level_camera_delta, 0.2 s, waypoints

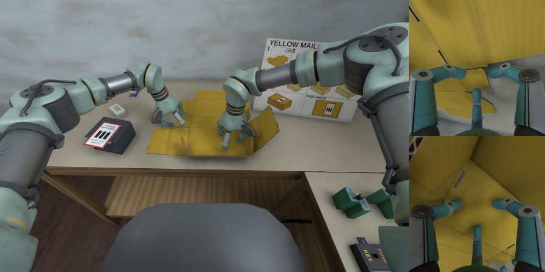R 99 502 427, -1 100 0, -99 -1 -10, 65, tips 0 -39 143, 34 21 143, -35 22 143. L -112 504 525, 29 96 5, -94 29 -17, 44, tips 0 30 133, 26 -15 132, -26 -15 132. Base. Head 0 48. Camera 516, 0 75 67, 100 0 0

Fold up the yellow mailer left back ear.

R501516499500503499498t500498500i497496500m498500501 L500505501500500500501t500499500i500500500m500500500 B500500500 E499500
